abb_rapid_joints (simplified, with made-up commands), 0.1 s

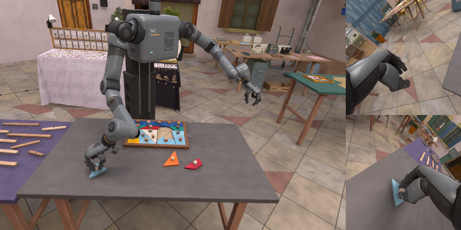R joints -1 19 7 78 -14 -97 115, 368 -540 31, -2 0 -100, -57 -82 1, 8, tips 16 34 123, 25 59 125, 6 59 125, -13 40 60. L joints -1 69 -25 105 29 -47 58, 532 439 151, 1 0 -100, -96 -28 -1, 27, tips 17 -25 123, 25 -68 125, 6 -69 125, -13 -40 67. Torso joints 708. Base. Camera 1042 -734 674, -64 60 -49, 66 75 6
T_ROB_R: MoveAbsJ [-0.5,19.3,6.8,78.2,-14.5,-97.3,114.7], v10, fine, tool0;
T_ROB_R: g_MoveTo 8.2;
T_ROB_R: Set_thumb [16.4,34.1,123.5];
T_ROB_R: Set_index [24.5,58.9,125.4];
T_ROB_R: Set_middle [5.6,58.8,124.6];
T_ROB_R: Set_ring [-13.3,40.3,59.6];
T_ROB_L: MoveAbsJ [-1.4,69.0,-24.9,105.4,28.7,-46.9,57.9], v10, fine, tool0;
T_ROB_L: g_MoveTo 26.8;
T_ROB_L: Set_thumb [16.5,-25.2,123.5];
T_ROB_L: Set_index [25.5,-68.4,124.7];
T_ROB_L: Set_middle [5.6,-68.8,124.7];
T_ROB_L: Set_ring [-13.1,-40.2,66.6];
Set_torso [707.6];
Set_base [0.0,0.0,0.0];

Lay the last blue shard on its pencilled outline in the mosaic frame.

T_ROB_R: MoveAbsJ [-3.9,19.3,6.5,88.2,-15.1,-100.8,109.4], v400, fine, tool0;
T_ROB_R: g_MoveTo 0.0;
T_ROB_R: Set_thumb [18.6,51.0,117.8];
T_ROB_R: Set_index [23.6,49.7,122.0];
T_ROB_R: Set_middle [5.6,52.2,121.8];
T_ROB_R: Set_ring [-13.2,40.3,57.9];
T_ROB_L: MoveAbsJ [-1.6,69.1,-24.8,105.5,28.8,-46.8,57.9], v10, fine, tool0;
T_ROB_L: Set_thumb [16.5,-24.9,123.5];
T_ROB_L: Set_index [25.4,-69.2,124.7];
T_ROB_L: Set_middle [5.6,-69.5,124.7];
T_ROB_L: Set_ring [-13.2,-40.2,66.1];
